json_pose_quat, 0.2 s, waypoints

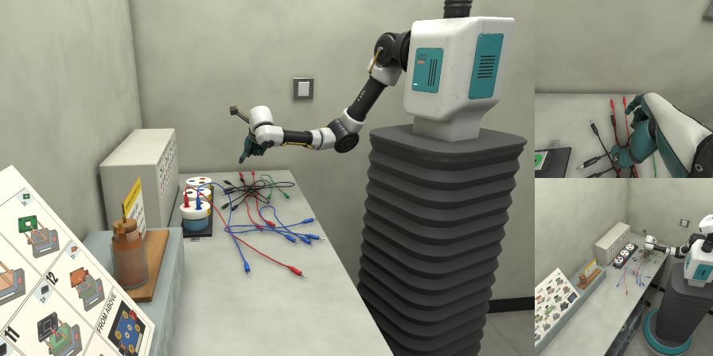R 359 -532 116, 32 -31 -90, -70 -71 0, 42, tips 13 7 119, 15 86 120, 7 43 74, -10 40 66, -22 39 60. Base. Camera 897 735 512, -42 -85 -33, -90 45 0
{"arm": {"position": [0.359, -0.532, 0.116], "rotation": [0.088, 0.901, -0.368, 0.211], "gripper": 0.042, "thumb": [0.013, 0.007, 0.119], "index": [0.015, 0.086, 0.120], "middle": [0.007, 0.043, 0.074], "ring": [-0.010, 0.040, 0.066], "little": [-0.022, 0.039, 0.060]}, "base": [0.000, 0.000, 0.000]}

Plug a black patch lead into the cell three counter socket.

{"arm": {"position": [0.374, -0.506, 0.120], "rotation": [0.044, 0.943, -0.255, 0.209], "gripper": 0.043, "thumb": [0.014, 0.007, 0.119], "index": [0.015, 0.087, 0.120], "middle": [0.006, 0.043, 0.074], "ring": [-0.010, 0.041, 0.065]}}
